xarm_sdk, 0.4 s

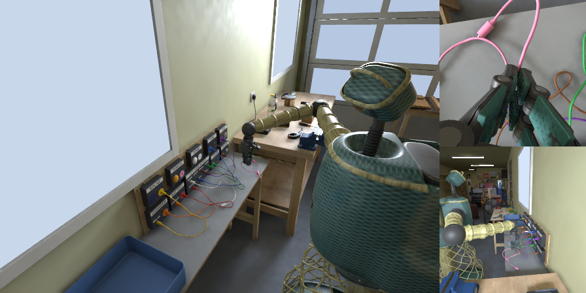R 564 -479 97, 2 1 -100, 59 81 2, 4. Base. Camera 325 843 942, 27 -84 -48, -96 -29 -2
arm.set_servo_cartesian([564.3, -478.9, 97.3, 178.9, 0.3, 143.9])
arm.set_gripper_position(27)
base.move(0.0, 0.0, 0.0)

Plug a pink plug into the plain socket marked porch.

arm.set_servo_cartesian([569.5, -447.7, 33.1, 180.0, -0.5, 144.9])
arm.set_gripper_position(0)
